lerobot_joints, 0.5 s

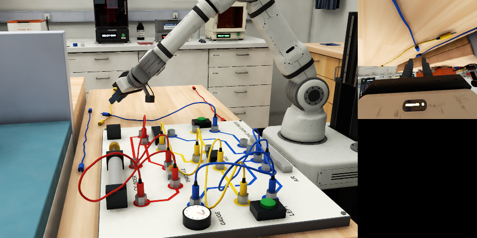R joints 7 28 106 -85 28 -67, 689 -183 72, 54 -54 -65, 73 69 3, 22. Torso joints 393. Base. Camera 701 1074 402, -18 -93 -31, -98 19 0
{"j1.pos": 7.0, "j2.pos": 28.1, "j3.pos": 106.3, "j4.pos": -85.0, "j5.pos": 28.2, "j6.pos": -66.5, "grip.pos": 20, "t1.pos": 393.2, "forward.pos": 0.0, "left.pos": 0.0, "turn_left.pos": 0.0}

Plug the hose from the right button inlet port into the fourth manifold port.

{"j1.pos": 7.7, "j2.pos": 30.0, "j3.pos": 105.4, "j4.pos": -88.0, "j5.pos": 27.5, "j6.pos": -66.2, "grip.pos": 20, "t1.pos": 393.2, "forward.pos": 0.1, "left.pos": 0.0, "turn_left.pos": 0.0}
